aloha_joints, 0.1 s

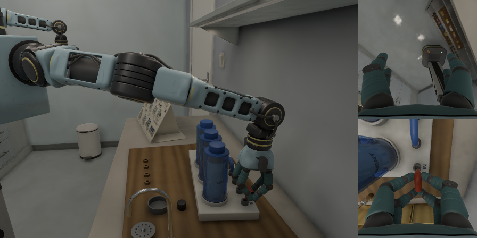R joints 10 89 -33 49 105 -76 13, 285 -719 93, -4 5 -100, 56 -83 -6, 8, tips 18 -11 129, 19 13 130, -19 5 130, -19 -4 129. L joints -23 130 27 103 -55 81 -63, 448 318 326, 0 0 -100, 0 -100 0, 112, tips 19 66 131, 19 -66 131, -19 -66 131, -19 66 131. Torso joints 750. Base. Camera -249 -842 470, 79 52 -32, 55 -84 0
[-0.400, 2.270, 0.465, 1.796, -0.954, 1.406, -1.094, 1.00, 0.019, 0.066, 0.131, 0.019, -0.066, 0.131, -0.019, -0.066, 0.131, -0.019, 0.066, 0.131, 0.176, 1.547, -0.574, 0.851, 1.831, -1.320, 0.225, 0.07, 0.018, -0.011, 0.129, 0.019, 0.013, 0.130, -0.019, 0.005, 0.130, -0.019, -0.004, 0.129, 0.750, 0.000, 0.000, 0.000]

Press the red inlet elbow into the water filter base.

[-0.402, 2.271, 0.466, 1.795, -0.954, 1.406, -1.094, 1.00, 0.019, 0.066, 0.131, 0.019, -0.066, 0.131, -0.019, -0.066, 0.131, -0.019, 0.066, 0.131, 0.113, 1.587, -0.617, 0.917, 1.901, -1.229, 0.278, 0.00, 0.018, 0.015, 0.114, 0.019, -0.029, 0.096, -0.019, -0.032, 0.097, -0.019, 0.033, 0.097, 0.750, 0.000, 0.000, 0.000]
